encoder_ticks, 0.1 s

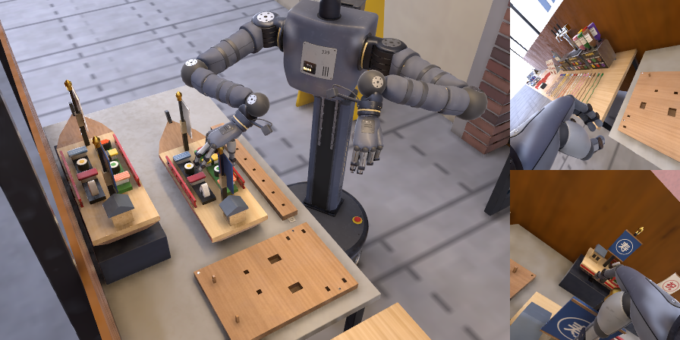R joints 80 23 -82 99 28 -107 96, 618 -114 239, 25 -14 -96, 81 -52 29, 96, tips 15 -12 123, 24 106 124, 7 106 125, -10 40 66, -22 39 59. L joints 92 62 -72 118 60 -94 72, 536 290 336, 8 1 -100, -93 -35 -8, 13, tips 15 -33 124, 24 -61 125, 6 -61 125, -10 -40 66, -21 -39 59. Torso joints 723. Base. Camera 1518 523 1205, -65 -36 -67, -48 88 -1
2958,2315,1118,3178,2365,834,3143,96,15,-12,123,24,106,124,7,106,125,-10,40,66,-22,39,59,3091,2752,1226,3394,2726,978,2864,13,15,-33,124,24,-61,125,6,-61,125,-10,-40,66,-21,-39,59,723,0,0,2048

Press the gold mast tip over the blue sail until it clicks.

2957,2327,1165,3189,2413,842,3138,96,16,-12,123,24,105,124,6,107,126,-10,40,66,-21,39,59,3091,2751,1226,3393,2725,979,2864,13,15,-33,124,24,-61,125,6,-61,125,-10,-40,66,-21,-39,59,724,0,0,2048
